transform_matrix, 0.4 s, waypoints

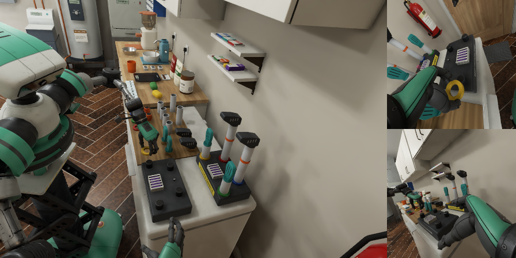R 516 -285 178, -35 82 -45, 71 55 45, 96, tips 15 -12 123, 21 106 124, 4 106 125, -13 107 122, -28 104 102. L 399 145 132, -1 1 -100, -79 61 2, 49, tips 15 -16 124, 23 -79 125, 6 -79 125, -10 -43 56, -22 -42 51. Base. Camera 551 -627 857, 6 80 -60, 99 2 12
right matrix: -0.612 0.709 -0.352 0.516 0.160 0.546 0.822 -0.285 0.775 0.447 -0.447 0.178; gripper: 0.096; thumb: 0.015 -0.012 0.123; index: 0.021 0.106 0.124; middle: 0.004 0.106 0.125; ring: -0.013 0.107 0.122; little: -0.028 0.104 0.102
left matrix: -0.615 -0.789 -0.012 0.399 -0.789 0.615 0.011 0.145 -0.001 0.016 -1.000 0.132; gripper: 0.049; thumb: 0.015 -0.016 0.124; index: 0.023 -0.079 0.125; middle: 0.006 -0.079 0.125; ring: -0.010 -0.043 0.056; little: -0.022 -0.042 0.051
base: 0.000 0.000 0.000

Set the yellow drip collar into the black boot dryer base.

right matrix: -0.611 0.709 -0.352 0.516 0.159 0.545 0.823 -0.286 0.775 0.447 -0.446 0.178
left matrix: -0.633 -0.774 -0.006 0.415 -0.774 0.633 0.011 0.103 -0.005 0.011 -1.000 0.116; gripper: 0.034; thumb: 0.016 -0.030 0.122; index: 0.023 -0.071 0.124; middle: 0.006 -0.072 0.123; little: -0.021 -0.042 0.051
